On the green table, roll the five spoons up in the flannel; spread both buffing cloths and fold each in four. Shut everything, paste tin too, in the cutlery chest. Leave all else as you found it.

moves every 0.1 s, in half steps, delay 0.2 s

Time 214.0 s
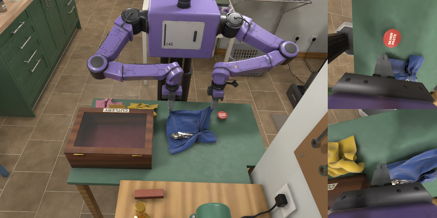C547 R515718451500599486600500500002e431660460 L571718456500600490499490400001e650651487

R496514509503500501500 L500514507504500500500
R496514509 L501514509503500501500
R496512509503500501500 L502514506503500501500
R496512509 L502514506503500501500
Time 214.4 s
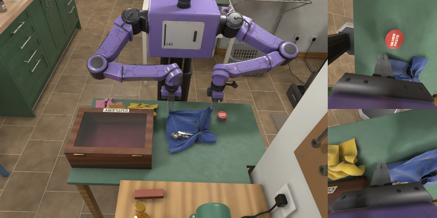C547 R514720452500599487600500500002e431661461 L571720457501600492499492400001e650652486

R498514508 L502514506503500501500
R497514507502500499500 L500514507504500500500
R497514507 L500514507
R497514507503500501500e497514507 L500514507504500500500
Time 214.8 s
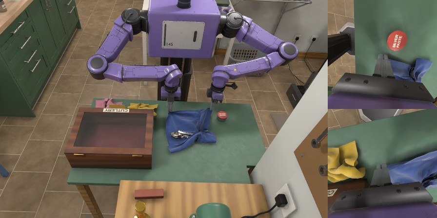C547 R514722454500599488600500500002e430662461 L572723458500600494500494400001e650653487

R498514508503500501500 L500514507
R498514508 L502514506503500501500
R498514508 L500514504503500501500
R497514507502500499500 L500514504503500501500
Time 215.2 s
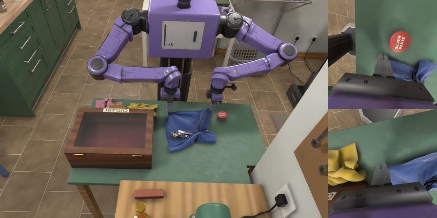C547 R513725455500599489600500500002e430664462 L571725459501600496500496400001e650654487

R497516507 L500514504504500500500
R497516507503500501500 L500514504
R499516506 L500514504504500500500
R499514506503500501500 L500514504
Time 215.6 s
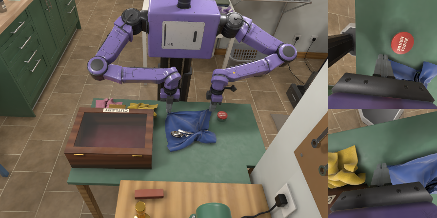C547 R513727456500600490600500500002e429665463 L572727460501600498500498400001e649654486

R499510503 L500510504503500501500
R499506503 L499506503
hold
hold
